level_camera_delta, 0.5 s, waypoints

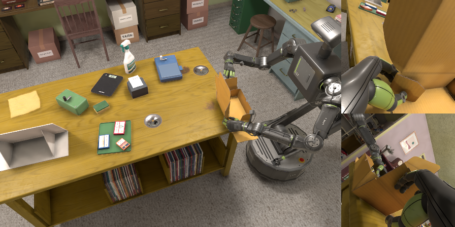R 364 1288 1373, -28 66 -70, 10 -71 -70, 57, tips 15 11 124, 24 82 125, 7 82 125, -9 40 66, -21 39 59. L 329 1332 1080, -17 50 85, 98 1 19, 14, tips 16 -32 124, 24 -61 126, 6 -60 125, -10 -41 65, -21 -39 59. Base. Camera 2125, -2 76 65, 100 3 0

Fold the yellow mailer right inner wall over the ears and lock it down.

R508496442500497501501t500500500i499501500m499501499r500500500l500501500 L500500500500500500499t499499500i500501499m500500500r500500499l500500500 B500500500
